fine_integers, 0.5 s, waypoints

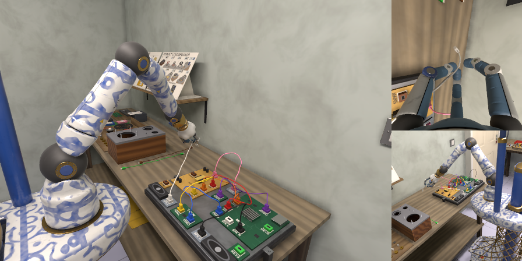R 643 199 176, 66 29 -70, 75 -38 55, 11, tips 0 -9 147, 21 12 147, -6 4 146. Base. Camera 17 -637 588, 57 75 -33, 80 -60 2
64332,19883,17600,21998,16397,11249,1068,0,-873,14685,2103,1189,14692,-594,397,14598,0,0,0

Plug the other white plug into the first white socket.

67004,21780,18372,23268,16332,12462,924,0,-753,14640,2135,1199,14703,-502,332,14549,4,-2,1
